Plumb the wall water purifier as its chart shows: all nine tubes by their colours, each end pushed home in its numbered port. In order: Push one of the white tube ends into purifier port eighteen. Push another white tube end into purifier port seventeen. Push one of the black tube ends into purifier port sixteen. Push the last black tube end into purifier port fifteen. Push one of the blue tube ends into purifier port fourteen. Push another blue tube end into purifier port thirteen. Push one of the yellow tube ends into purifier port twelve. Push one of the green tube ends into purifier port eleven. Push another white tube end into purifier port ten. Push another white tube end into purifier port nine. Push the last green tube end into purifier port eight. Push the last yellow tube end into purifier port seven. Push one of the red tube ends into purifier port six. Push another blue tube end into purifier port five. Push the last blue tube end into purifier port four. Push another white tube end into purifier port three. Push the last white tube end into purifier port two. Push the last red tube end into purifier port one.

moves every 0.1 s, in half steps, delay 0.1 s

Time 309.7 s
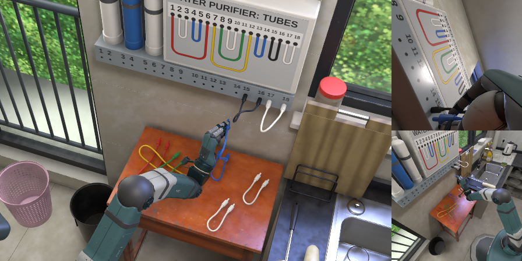C552 R541820513571482568479402497003t516533625i516557626m506545563e472794428

R507454538504514478500t501526489i504474488
R505462534504510485500t502526490i503474488
R504472528503506490500
R504480521502504494500t503519494i502480492
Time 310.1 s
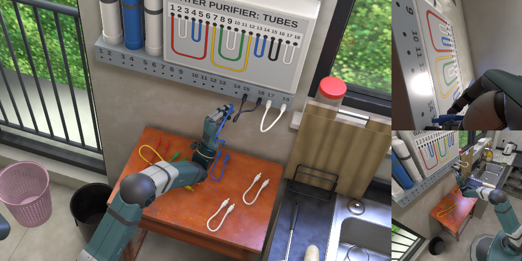C552 R542811519573471561465406497002t514534625i518557626m506545563e472797431

R504488515501502496500t502513496i501486495m500500499
R501492508
R501498506
R500498503i502486495
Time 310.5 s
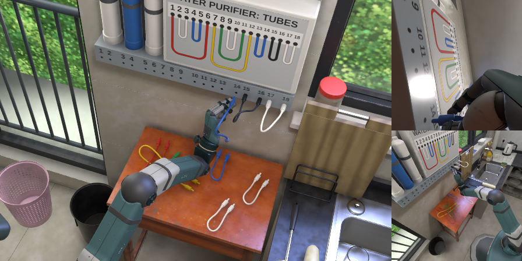C552 R543808522573467560462408497004t515533625i516557626m506545562e473799432

hold
hold
hold
hold
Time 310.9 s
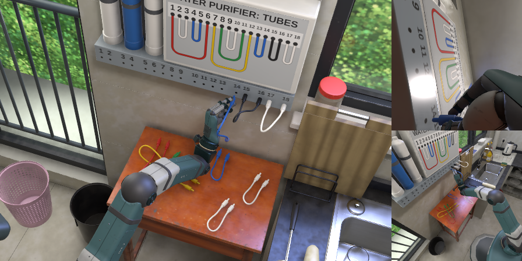C552 R543807523573467560462408496004t515533625i516557626m506545562e473799432

hold
hold
hold
R502500504
R504498508498502499500
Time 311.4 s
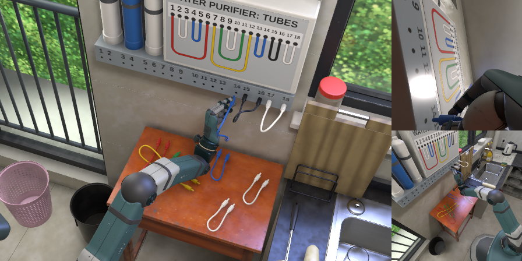C552 R543807523573467560462408496004t515533625i516557626m506545562e473799433

R506498509
R504498508497502500500
R502498504497502500500
R499498502498502499500
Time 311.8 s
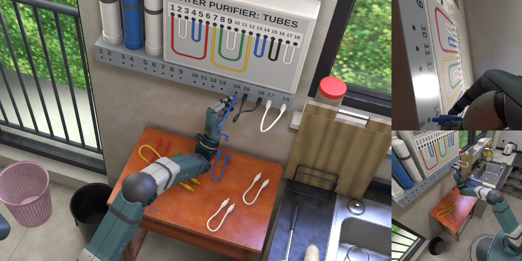C552 R544807524574468559462408498004t515533625i516557626m506545562e473800433

hold
hold
hold
hold
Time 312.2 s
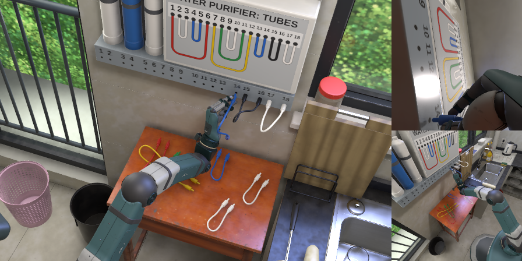C552 R544807525574468559461408499004t515533625i516557626m506545562e473799433

hold
hold
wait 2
R502500501
R502500504
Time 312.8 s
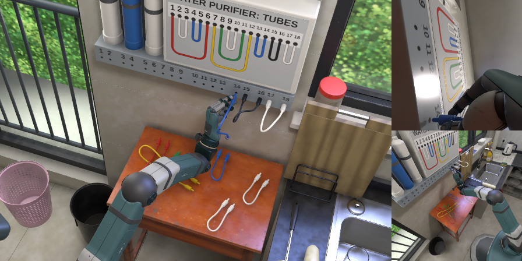C552 R544807525574468559461408499004t515533625i516557626m506545562e473799433

R504500508
R503500512
R503500512
R502500511501500498500
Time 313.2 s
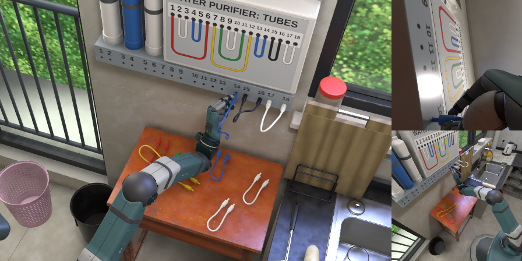C552 R545807526574468559461408499004t515533625i516557626m506545562e474801434

R501502508
Rt502517495i503483494m500500501
Rt502519494i503481493
Rt503521493i504479492
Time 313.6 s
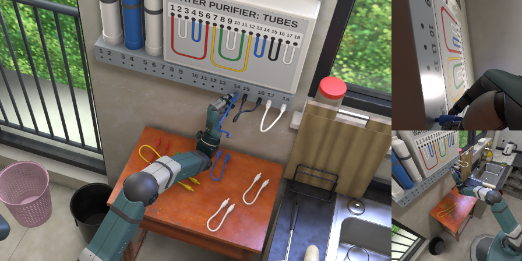C552 R545807527574467559460408498003t515533625i516557626m506545562e474802435

Rt503523492i504476490
Rt504525491i503474488
Rt504525490i500474487
hold
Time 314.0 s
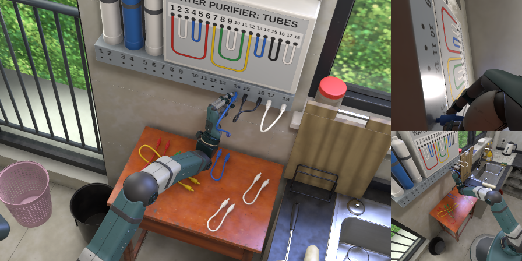C552 R545807528574467559460408498002t513534625i518557626m506545563e474802435

Ri504474488
Rt505520493i503479492m500500499
Rt505518494i503482493
Rt504515496i502485495
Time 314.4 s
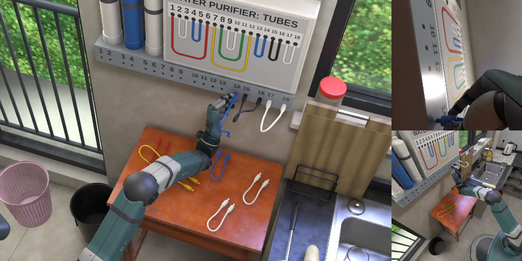C552 R545807528574467559460408498002t512534625i516557626m507545563e474802435

Rt504516495i502483494
Rt504518494i502481492
Rt504516495i503483494
Rt504519494i503481493
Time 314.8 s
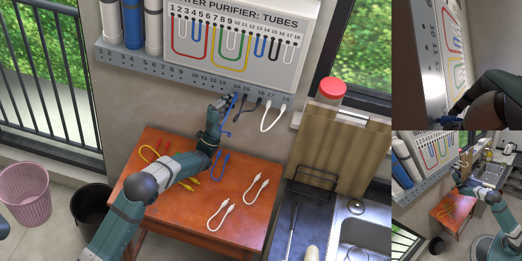C552 R545807528574467559460408499003t512533625i517556626m507545562e474802435

Rt504522493i503480492
Rt505524491i505477490m500500501
Rt505526490i504475488
Rt505526490i503474488
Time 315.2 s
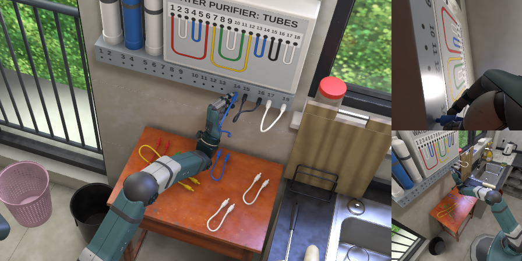C552 R545807527574467559460408498002t512534625i518556627m507545562e474802435

Rt505524491i504476489
R503500502t507534485i506467482
R505502506
R507504510499498502500t508537482i506463479
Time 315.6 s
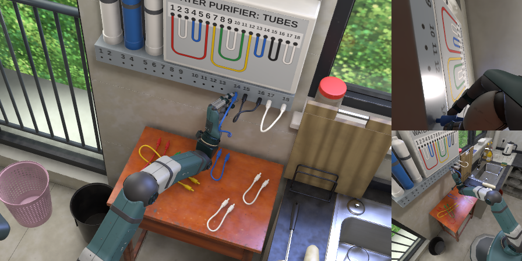C552 R545807528574467559460408498002t511534624i517556626m507545563e474802435

R506506515
R508508516
R509508514
R509510514
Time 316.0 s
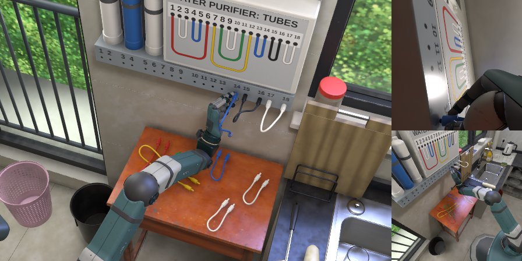C552 R545807529574467559461408498001t510535624i516557626m507545563e475803436

R509510514499500502500
R509510514
hold
hold
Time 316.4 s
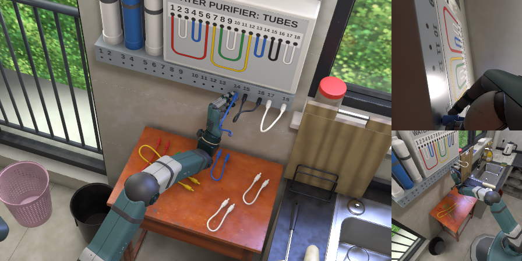C552 R545807529573466559460408497001t510536624i516557627m507545563e475804437

hold
hold
hold
hold
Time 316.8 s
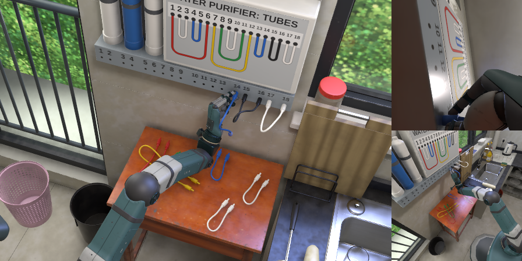C552 R546808530573467559460408497001t510536624i516558627m507545563e475805437

hold
R506508499499500502500
R505508494500498503500t508527489i506470485
R503506492t502510497i501489496
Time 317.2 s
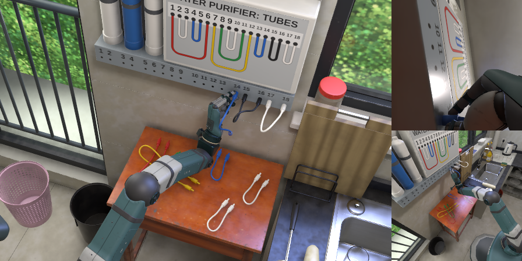C552 R546808530573467559461408497001t511536624i516558627m507545563e475805437

R504506495t499499500i500501500
Rt498497500i500503500
Rt499495500i500504500
Rt502490500i500508498m500499505
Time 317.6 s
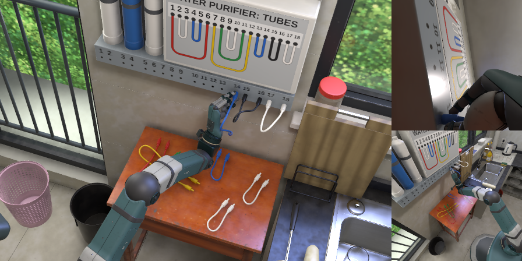C552 R546808530573467560461408496004t511534624i516562627m507545563e475804436

Rt503494500i499507497m500500505
Rt503497500m500500505
R497500498t502500500i499501500m500500502
R489504492t502500500i500499501m500498505
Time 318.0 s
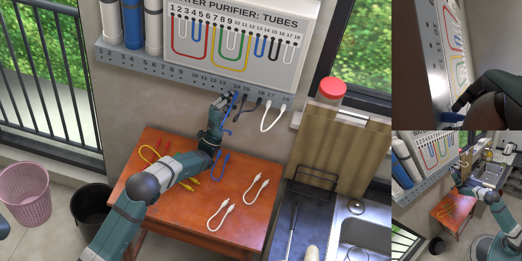C552 R546809529573467560462408497015t513527624i515569624m507545568e475804436

R477510480499498502500i501501501m500499506
R466518469492500504500t501499500i500499500m500500502
R460524460485504506500t500498500m500500502
R467528460469510511500i500499500
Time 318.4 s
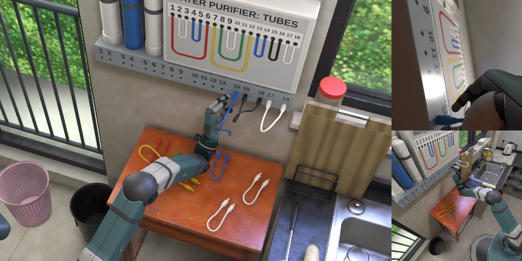C552 R542811526573470561463407499015t515527624i515570625m507544573e473800434

R481532465455514516500t500499500
R490532470443516519500
R495534474437514520500
R495534474434512520500
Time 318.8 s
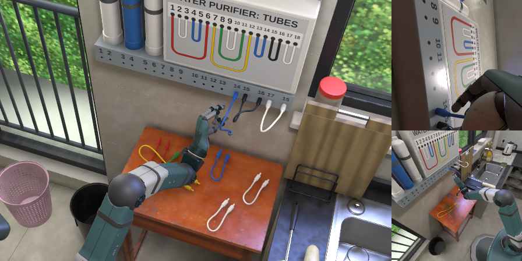C552 R537819518581500558476409533016t515525624i515569625m507543574e462784420

R495534474434510520500
R495532476437506520500
R497530478444504518500
R498526483451502515500
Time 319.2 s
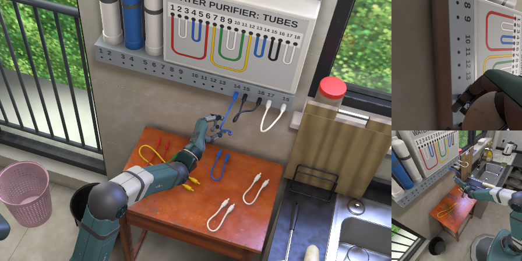C552 R536827513582535545491430571016t515525624i515569625m507543574e453777408

R498520486460500513500
R497514490471500508500
R499510492481500505500
R500506497489500504500
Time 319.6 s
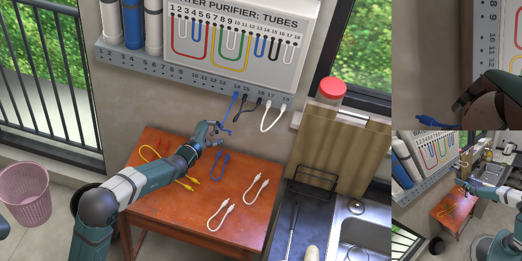C552 R536832510580550535495448585016t515525624i515569625m507543574e451775404

hold
hold
hold
R504502505500500503500
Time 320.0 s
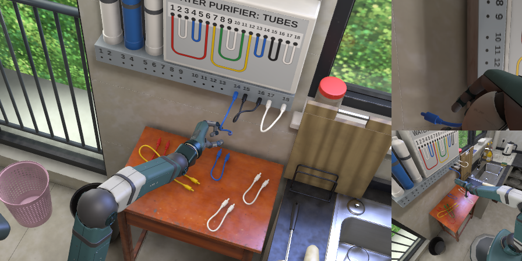C552 R535833509578553532496452588016t515525624i515569625m507543574e450775404

R510504510502502507500
R515506516505502514500
R519508522505504519500
R523510525504504521500
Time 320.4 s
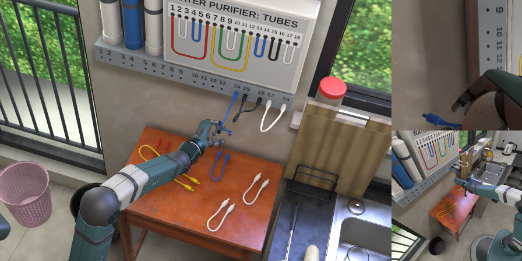C552 R538834512574559532502450586016t515525624i515569625m507543574e453776407

R525514527505506519500
R525518524505504516500
R525520519504504511500
R522518514
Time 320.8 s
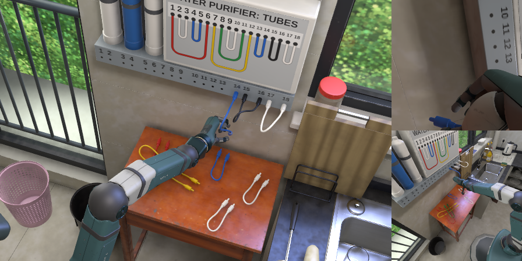C552 R542837517568566532510448585016t515525624i515569625m507543574e456778411

R517516510
R509508504500500500500
hold
hold
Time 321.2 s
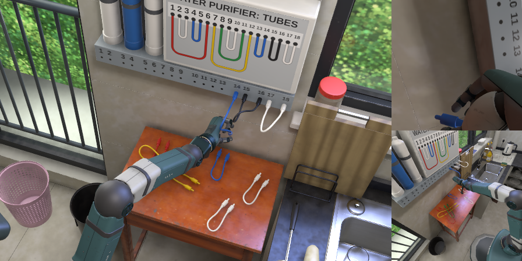C552 R545840518568566532512448584016t515525624i515569625m507543574e459781414

hold
R495500496i500499500
R492500494t500504499i500495499
Rt501504500i500495500
Rt500504500i500496500
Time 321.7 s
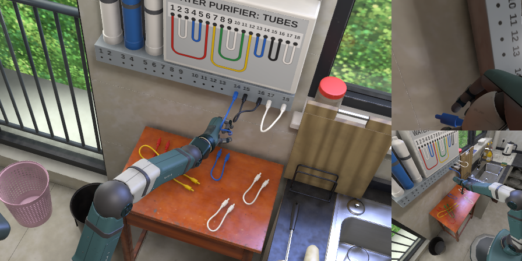C552 R544840517568566532512447584013t515527624i515566625m507543574e458780413

R500502500i500497501
Rt500503500i500495500
Rt500503500i500494500
Rt500503501i501493500
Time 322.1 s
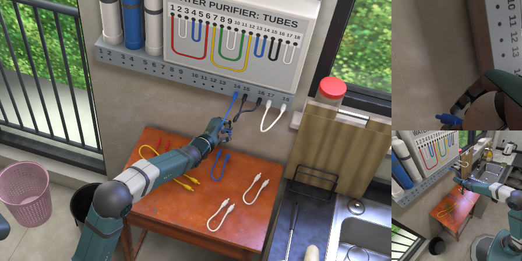C552 R544840517568566532512447584008t515530624i515562626m507543574e458780413

Rt500503500i501494500
Ri501496498
Rt501510497i502490496m500500498
Rt502517494i503485493m500500497
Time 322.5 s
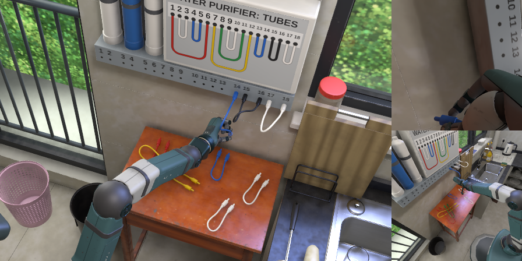C552 R544840517568566532512447584004t515531625i516557626m507543574e458780413

Rt502518493i503483493m500500497
Rt501518494i502482493m500500497
Rt502517494m500500497
Rm500500497
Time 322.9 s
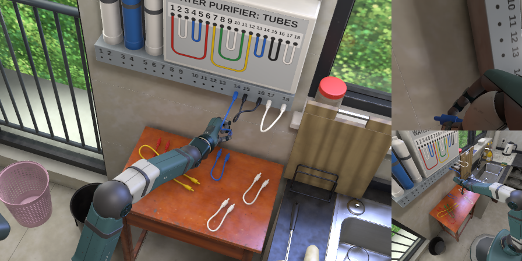C552 R544840517568566532512447584002t515533624i516557625m507543570e458780413

Rm500500497
hold
Rm500500497
hold
R498498499t503520492i504480491m500500497
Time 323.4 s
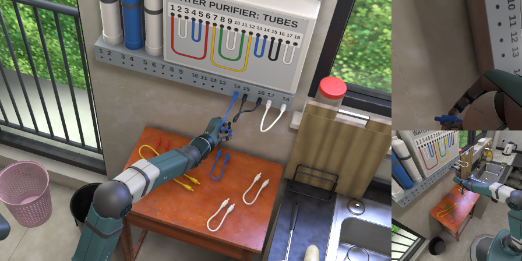C552 R544840517568566532512447584002t515533624i516557625m507544566e458780413

R496494499502500497500t504524491i505476489m500501498
R492490497506498492500
R488486496511498488500m500501499
R484480495518498486500t503525490
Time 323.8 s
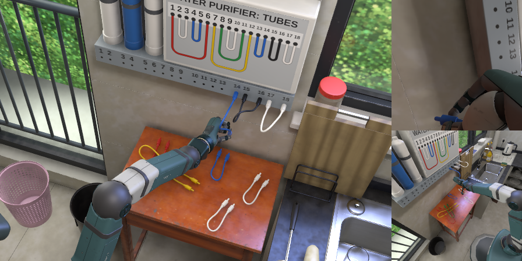C552 R544839517569564533510446583002t515533624i516556625m507544564e458780412

R479476494523498483500
R476470492526498479500
R473468492528498476500
R473466492531496476500
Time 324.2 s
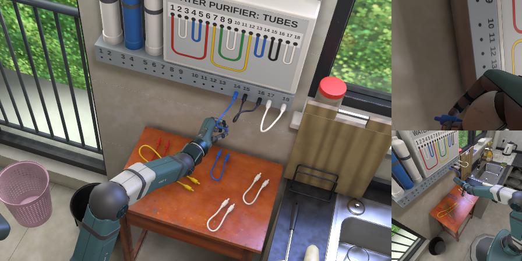C552 R540833516576549543501433574002t515533624i516556625m507545563e456779411

R474468495531496476500
R477468500531498476500
R481468505531498476500
R484470508531498476500
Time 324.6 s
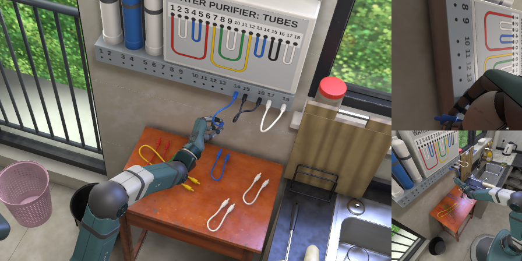C552 R535825516581525552487420559002t515533624i516556625m507545563e456779413

R486470512533498477500
R490470517534498475500
R493470520534498475500
R494472521533498477500
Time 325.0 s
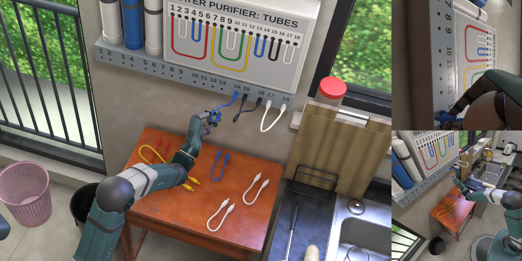C552 R532818518582499557472413540002t515533624i516556625m507545563e460784419

R494472521531498479500
R494476521527498481500
R496478522523498483500
R499478524518498486500
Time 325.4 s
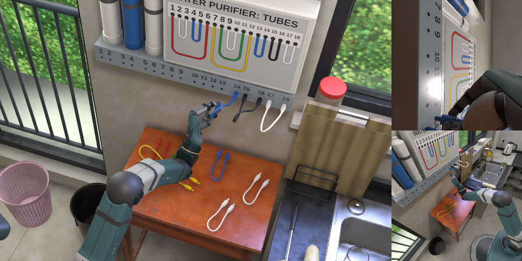C552 R531812522580475555458412521002t515533624i516556625m507545563e465791428

R502480524510498493500
R504484521
R503488512
hold
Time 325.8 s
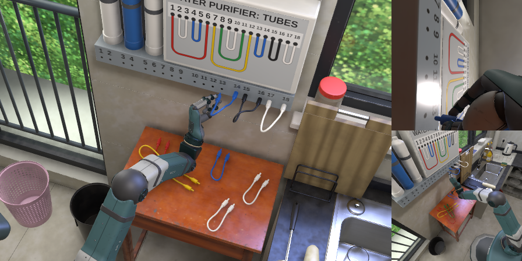C552 R531807527577466553453413513002t515533624i516556625m507545563e467795433

hold
hold
hold
hold
hold
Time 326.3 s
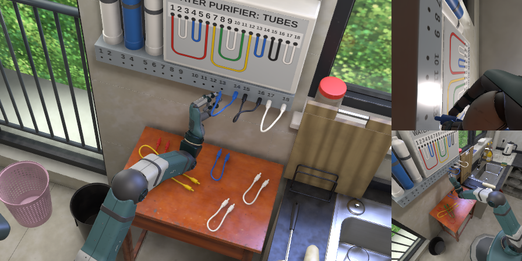C552 R531807527577466554453413513002t515533624i516556625m507545563e467795433

hold
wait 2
R500502503
R501502508497500500500
R503502512494502501500
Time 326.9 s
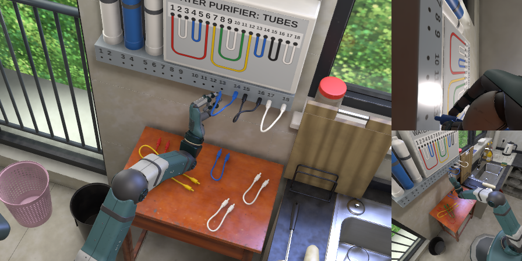C552 R531807528577466554453413513002t515533624i516556625m507545563e467795433

R505500514
R505500514498502499500
R504502515
R503502512
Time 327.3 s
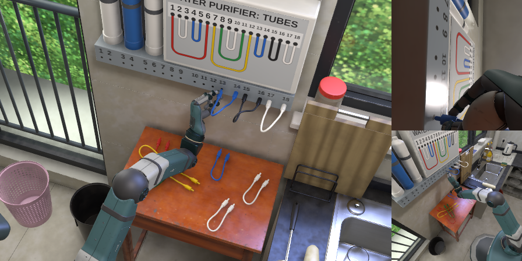C552 R532807531578467553453413516002t515533624i516556625m507545563e467796434

R503502512
hold
hold
hold
